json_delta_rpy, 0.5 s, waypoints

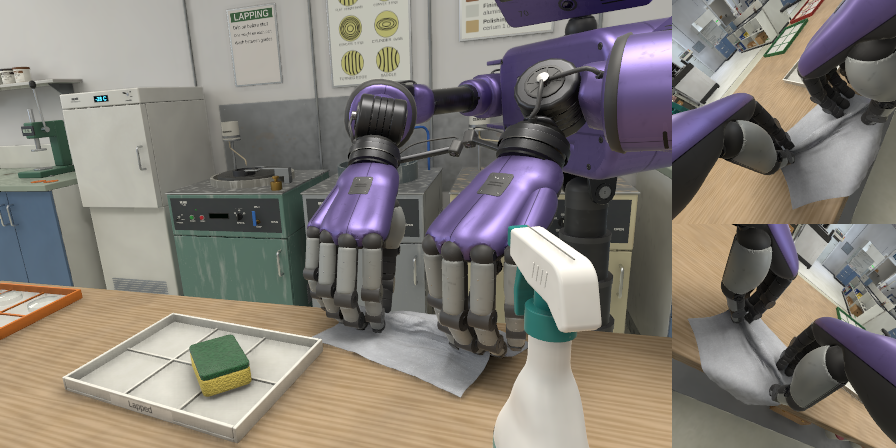R 689 456 26, -1 1 -100, 51 86 0, 35, tips 26 51 217, 37 112 219, 7 112 219, -22 112 213, -48 116 191. L 589 598 46, 0 0 -100, -84 -54 0, 0, tips 26 -72 218, 37 -94 220, 7 -89 219, -22 -88 213, -49 -92 191. Camera 825 1170 373, -10 -96 -26, -99 13 -7

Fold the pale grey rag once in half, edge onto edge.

{"right": {"position": {"x": -3.1, "y": -6.7, "z": -5.2}, "rotation": {"roll": -0.1, "pitch": -0.6, "yaw": -0.1}, "grip": 0.12, "thumb": {"thumb_x": 0.2, "thumb_y": 5.1, "thumb_z": 0.4}, "index": {"index_x": 0.0, "index_y": -8.9, "index_z": 0.1}, "middle": {"middle_x": 0.0, "middle_y": -9.5, "middle_z": 0.0}, "ring": {"ring_x": 0.0, "ring_y": -8.9, "ring_z": 0.0}, "little": {"little_x": -0.1, "little_y": -11.5, "little_z": 0.0}}, "left": {"position": {"x": 1.2, "y": -0.1, "z": -0.8}, "rotation": {"roll": 0.2, "pitch": 0.3, "yaw": -0.4}, "thumb": {"thumb_x": 4.5, "thumb_y": -37.8, "thumb_z": -16.4}, "index": {"index_x": -2.2, "index_y": 22.4, "index_z": -9.0}, "middle": {"middle_x": 0.8, "middle_y": 10.3, "middle_z": -5.0}, "ring": {"ring_x": 0.0, "ring_y": -0.2, "ring_z": 0.0}, "little": {"little_x": 0.0, "little_y": 0.1, "little_z": 0.0}}}
